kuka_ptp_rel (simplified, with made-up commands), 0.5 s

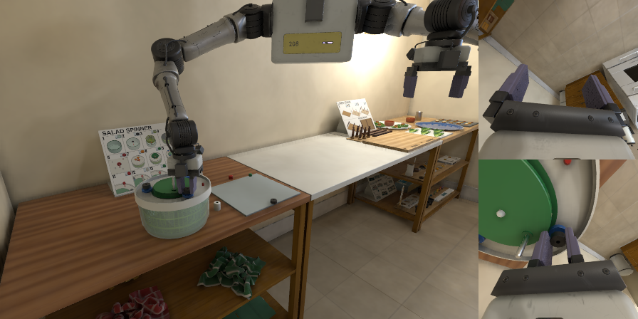R joints 61 48 -106 77 76 -50 32, 486 -375 161, -1 0 -100, -7 100 0, 25. L joints 59 56 -64 119 75 -98 58, 445 270 445, 0 0 -100, 0 100 0, 94. Torso joints 631. Base. Camera 1170 -84 498, -93 -17 -32, -18 98 -1

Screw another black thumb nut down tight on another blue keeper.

R: PTP_REL {A1 -2.65, A2 0.32, A3 4.23, A4 -0.14, A5 -1.97, A6 -1.54, A7 58.41}
R: GRIP(0.3)
L: PTP_REL {A1 -0.12, A2 -0.01, A3 -0.07, A4 -0.04, A5 -0.14, A6 0.13, A7 -0.03}
SET_torso({t1 1.3})
